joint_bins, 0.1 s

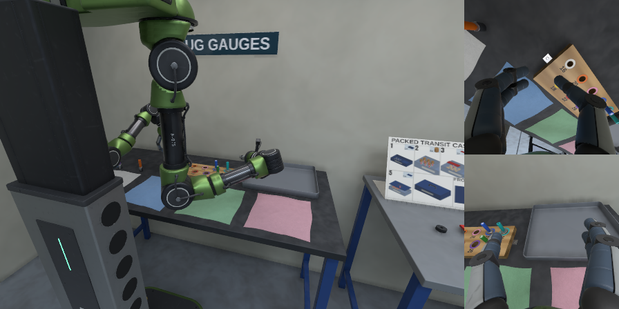R joints 57 -9 116 78 -107 27, 457 -399 180, 93 7 -37, 8 -100 0, 126, tips 0 -75 146, 12 74 147, -12 74 147. L joints -4 11 109 27 -89 142, 552 138 132, 0 0 -100, 65 -76 0, 40, tips 0 29 145, 12 -28 146, -12 -28 146. Torso joints 696. Base. Camera -465 -545 577, 89 26 -38, 28 -96 1

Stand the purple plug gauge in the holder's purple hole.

128 128 128 128 128 128 255 128 128 128 128 128 128 128 128 128 138 125 131 129 127 127 81 128 128 128 128 128 128 128 128 128 128 128 128 128
